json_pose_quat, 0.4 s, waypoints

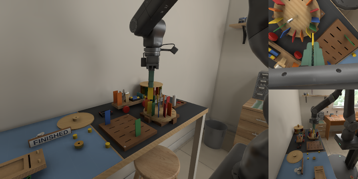R 488 -71 977, 0 1 -100, -74 67 0, 2. Base. Camera 93 339 1117, 75 -60 -28, -63 -78 0
{"arm": {"position": [0.488, -0.071, 0.977], "rotation": [0.004, -0.404, 0.915, 0.003], "gripper": 0.002}, "base": [0.000, 0.000, 0.000]}

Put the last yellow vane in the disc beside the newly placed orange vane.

{"arm": {"position": [0.438, -0.155, 0.961], "rotation": [0.001, -0.230, 0.973, 0.001], "gripper": 0.000}}
